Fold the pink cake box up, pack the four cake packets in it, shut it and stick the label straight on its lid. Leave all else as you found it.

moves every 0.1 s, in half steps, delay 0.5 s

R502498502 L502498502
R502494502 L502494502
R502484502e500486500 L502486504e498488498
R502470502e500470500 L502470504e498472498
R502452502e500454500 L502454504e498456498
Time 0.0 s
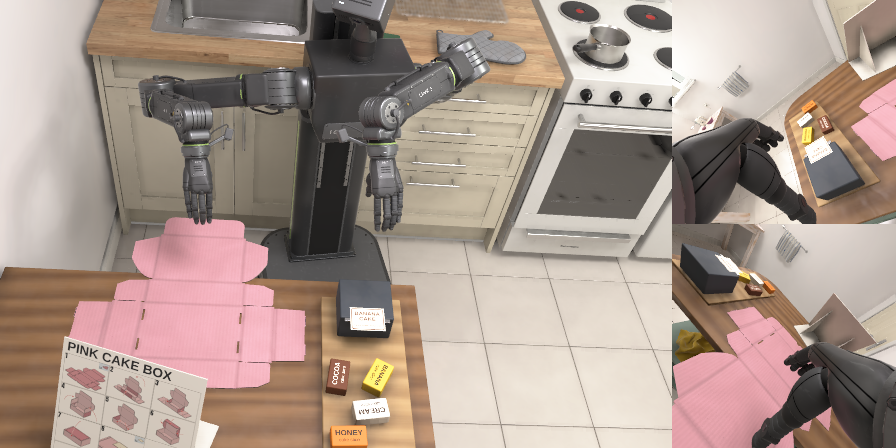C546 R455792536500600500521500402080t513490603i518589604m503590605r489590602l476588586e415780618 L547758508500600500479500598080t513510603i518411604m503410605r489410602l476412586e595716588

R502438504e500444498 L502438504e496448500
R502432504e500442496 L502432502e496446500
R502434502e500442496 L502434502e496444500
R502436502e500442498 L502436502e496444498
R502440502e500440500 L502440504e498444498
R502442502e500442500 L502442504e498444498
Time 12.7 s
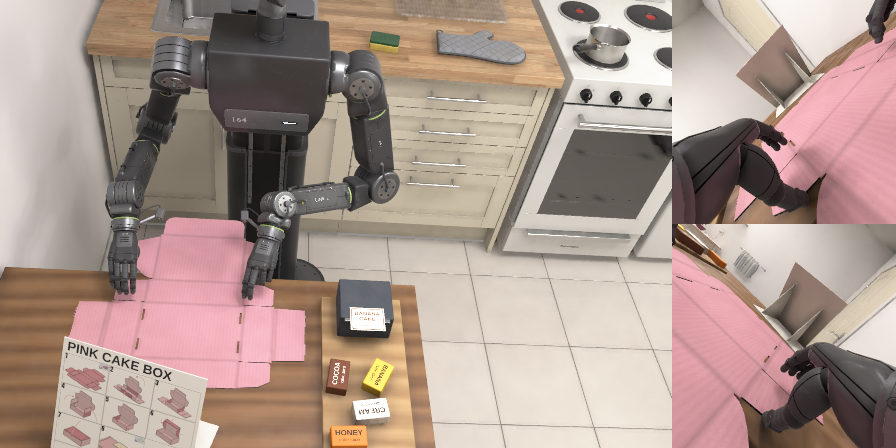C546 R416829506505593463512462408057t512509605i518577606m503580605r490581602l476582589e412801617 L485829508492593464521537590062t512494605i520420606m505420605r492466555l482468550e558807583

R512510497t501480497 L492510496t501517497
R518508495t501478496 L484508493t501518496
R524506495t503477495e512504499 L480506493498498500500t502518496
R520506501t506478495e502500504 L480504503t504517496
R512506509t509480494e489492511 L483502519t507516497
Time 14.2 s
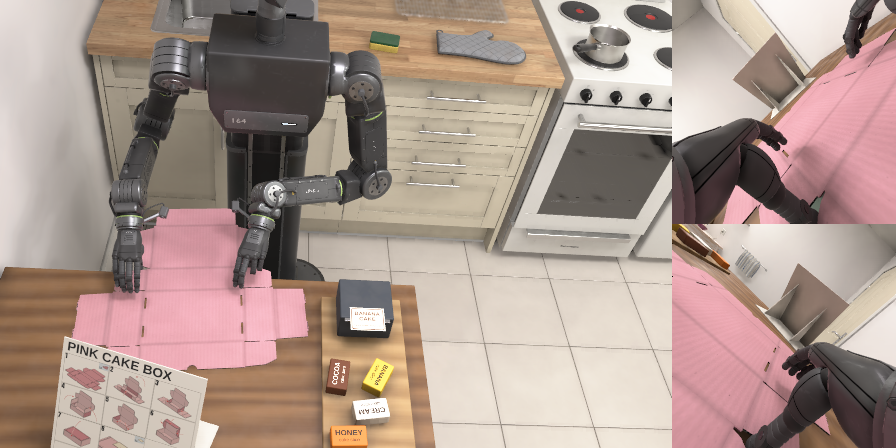C546 R417829508505593463512463408080t518484600i518580605m503580605r490581602l476582589e411800619 L478830518492593464520537591080t517513602i520420606m505420605r492466556l482468550e554809589

Rt494505502 L484500537t499497500
Rt497505502 L491500521t497498500
Rt498505502 Lt496499500
R500500500 L500500504t496499500
Rt498502500 Lt498501500
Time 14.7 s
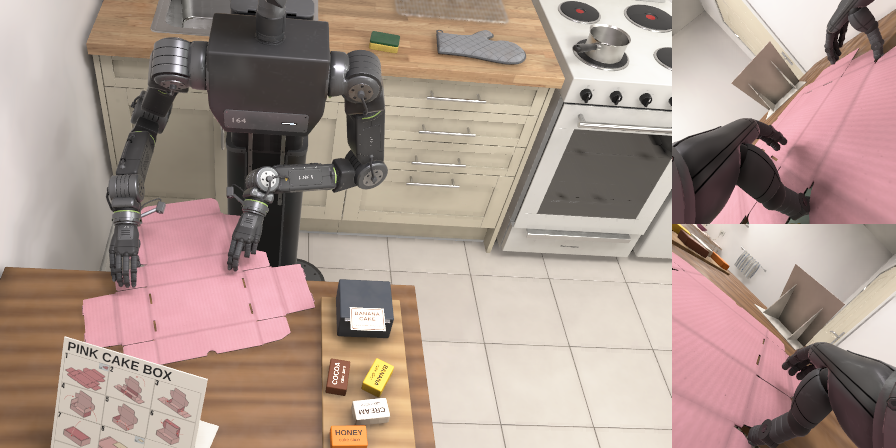C546 R415829511505593463512462408076t518491602i518580605m503580605r490581602l476582589e408797623 L474832532492593463520538591071t517503604i520420606m505420605r492466556l482468550e552808599

hold
Rt499501500
hold
hold
hold
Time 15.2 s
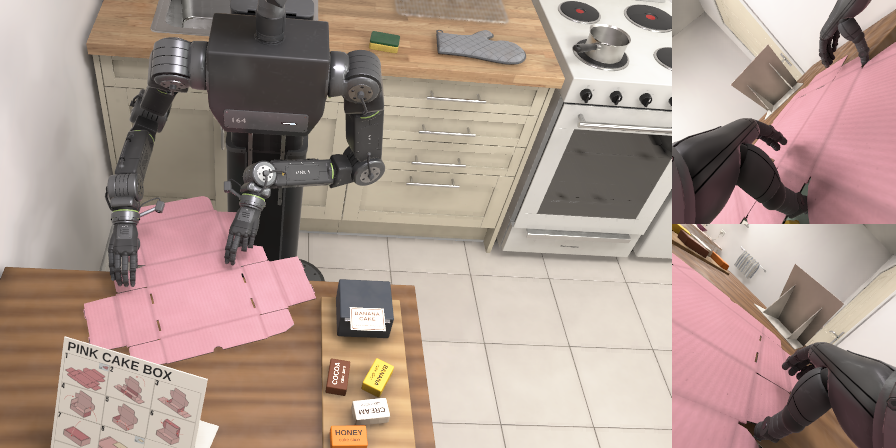C546 R415829512505593463512462408071t514497604i518580605m503580605r490581602l476582589e408796623 L472832536492593463520538591068t513501604i520420606m505420605r492466556l482468550e550808602

L502502498
R502498502
hold
hold
R502500500
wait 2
R492474500 L506476508
R488452495504498500500t500504500i500497500m500497500r500497500 L505456516e490496533
R509440475516488505500t500509500i500491500m500492500r500492500l500495502 L491454520502502500500e476496537
R541444450530476508500t500513500i500488500m500488500r500488500l501492503 L471470518504504500500
R571450424541466512500t500504500i500498500m500499500r500493500l501492502 L453488515504506498500
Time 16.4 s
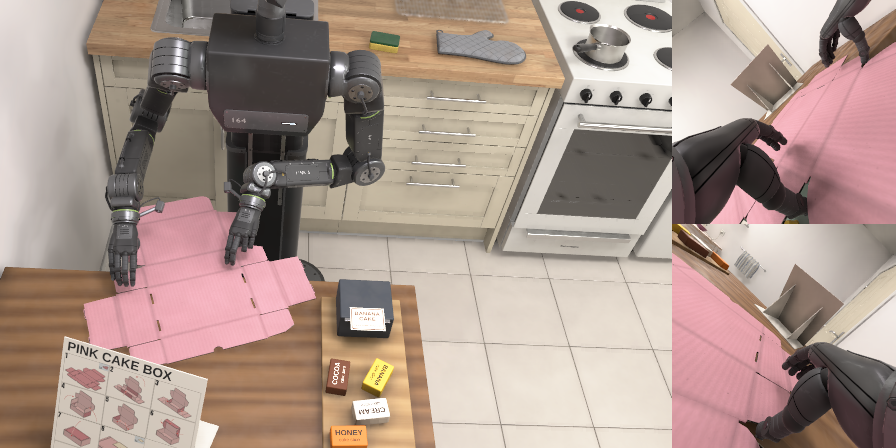C546 R414829512505593463512462408069t513498604i518580605m503580605r490581602l476582589e408796623 L472832535492593463520537591069t512502604i520420606m505420605r492466556l482468550e550808602

R589454409549462515500t501517499i500492500m500496500r500494500l500491501e433516282 L447498511506506498500
R598460402553462517500t500503500i500496500m500496500l500495500e434488254 L459500508
R604468398553466519500t500509500i500494500m500496500r500497500l500497500e431446240 L478500505
R608480396551472521500t501522495i500486498m500490499l500499500e441400236
R608496392547478523500t499497500i500501500m500498500e471372244
